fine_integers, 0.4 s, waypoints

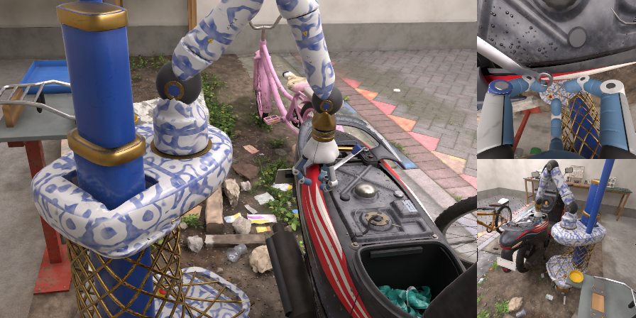R 281 -287 29, 6 2 -100, -99 -14 -6, 30, tips 0 -24 133, 19 11 133, -20 11 133. Base. Camera -697 -799 705, 68 55 -49, 64 -77 3
28070,-28705,2944,-23278,20285,-479,2975,0,-2375,13278,1918,1105,13258,-1986,1105,13272,0,0,0

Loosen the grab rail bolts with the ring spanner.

28345,-32359,3024,-23246,20277,-636,2648,0,-1758,13079,1905,1110,13282,-2001,1105,13265,-4,-15,-5
